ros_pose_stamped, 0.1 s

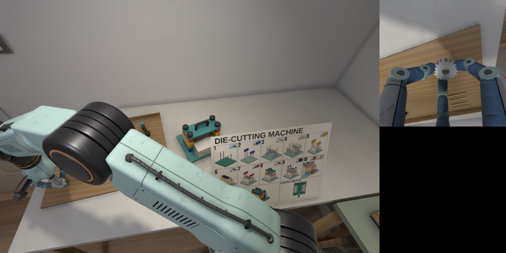R 555 330 106, 6 -5 -100, 96 28 4, 31, tips 0 -22 146, 27 15 147, -15 9 145. Base. Head -39 48. Camera 34 161 721, 52 -42 -74, -63 -78 0
pose: {position: {x: 0.5548, y: 0.3299, z: 0.1063}, orientation: {x: 0.598, y: 0.801, z: -0.002, w: 0.038}}
gripper: {position: 0.0308}
thumb: {thumb_x: 0.0000, thumb_y: -0.0217, thumb_z: 0.1455}
index: {index_x: 0.0274, index_y: 0.0154, index_z: 0.1469}
middle: {middle_x: -0.0148, middle_y: 0.0086, middle_z: 0.1451}
base: {forward: 0.0000, left: 0.0000, turn_left: 0.000}
head: {pan: -0.680, tilt: 0.838}

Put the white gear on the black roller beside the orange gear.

pose: {position: {x: 0.5547, y: 0.3294, z: 0.1066}, orientation: {x: 0.598, y: 0.801, z: -0.001, w: 0.038}}
gripper: {position: 0.0158}
thumb: {thumb_x: 0.0000, thumb_y: -0.0112, thumb_z: 0.1410}
index: {index_x: 0.0089, index_y: 0.0024, index_z: 0.1388}
middle: {middle_x: -0.0034, middle_y: 0.0070, middle_z: 0.1406}
base: {forward: -0.0169, left: -0.0301, turn_left: 0.001}
head: {pan: -0.678, tilt: 0.838}
